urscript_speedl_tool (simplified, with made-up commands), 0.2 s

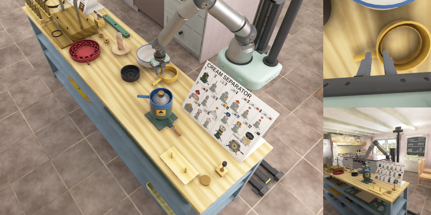R -9 1181 1169, 0 100 0, 88 0 48, 23. Base. Camera 2049, 0 80 60, 100 0 0

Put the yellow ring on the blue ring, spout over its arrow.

speedl(in_tool([0.004, 0.003, 0.046, 0.00, 0.00, 0.00]), a=5)
rq_move(202)
set_base([0.000, 0.000, 0.00])
